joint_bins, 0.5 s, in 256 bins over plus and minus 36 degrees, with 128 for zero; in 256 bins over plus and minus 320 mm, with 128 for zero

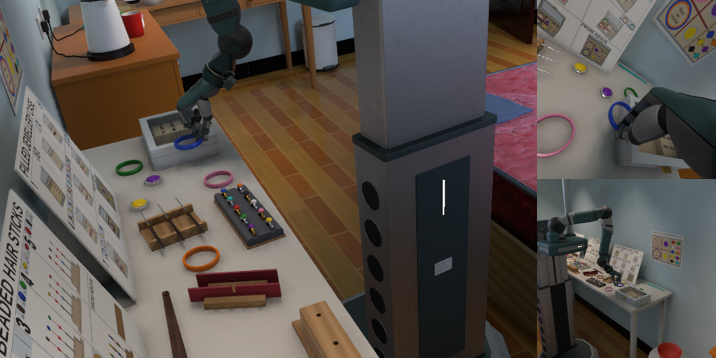R joints -60 71 121 -50 0, 256 365 80, 1 1 -100, 50 86 2, 0, tips 15 37 125, 18 50 125, 6 46 62. Torso joints 881. Base. Camera -977 674 615, 83 -31 -47, -42 -90 -14

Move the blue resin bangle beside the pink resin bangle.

125 133 136 115 128 0 128 128 128 128 128 128 128 128 128 128 128 128 128
